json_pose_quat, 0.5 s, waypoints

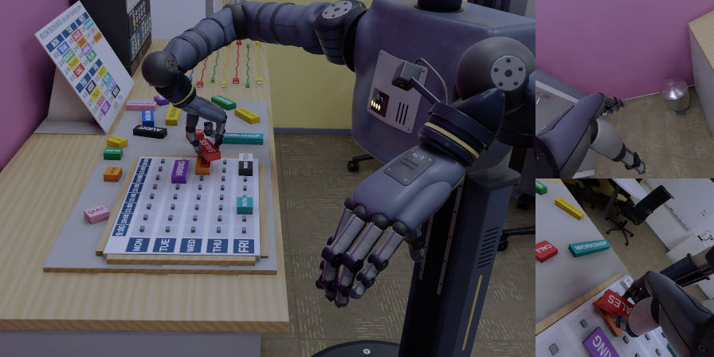R 303 -389 79, 0 -1 -100, -100 6 0, 15, tips 15 26 124, 16 68 125, 7 45 63, -10 42 56, -22 41 51. L 440 360 277, 0 0 -100, -100 0 0, 96, tips 15 12 123, 21 -106 124, 4 -106 125, -13 -107 122, -28 -104 102. Base. Camera 790 743 638, -44 -77 -46, -88 48 3
{"right": {"position": [0.303, -0.389, 0.079], "rotation": [0.003, 0.686, -0.728, 0.003], "gripper": 0.015, "thumb": [0.015, 0.026, 0.124], "index": [0.016, 0.068, 0.125], "middle": [0.007, 0.045, 0.063], "ring": [-0.010, 0.042, 0.056], "little": [-0.022, 0.041, 0.051]}, "left": {"position": [0.440, 0.360, 0.277], "rotation": [0.000, 0.707, -0.707, 0.000], "gripper": 0.096, "thumb": [0.015, 0.012, 0.123], "index": [0.021, -0.106, 0.124], "middle": [0.004, -0.106, 0.125], "ring": [-0.013, -0.107, 0.122], "little": [-0.028, -0.104, 0.102]}, "base": [0.000, 0.000, 0.000]}

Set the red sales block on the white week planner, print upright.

{"right": {"position": [0.427, -0.231, 0.076], "rotation": [-0.002, 0.558, -0.830, 0.000], "gripper": 0.000, "thumb": [0.016, 0.040, 0.121], "index": [0.017, 0.055, 0.122], "ring": [-0.011, 0.042, 0.056], "little": [-0.021, 0.041, 0.051]}, "left": {"position": [0.440, 0.360, 0.276]}}
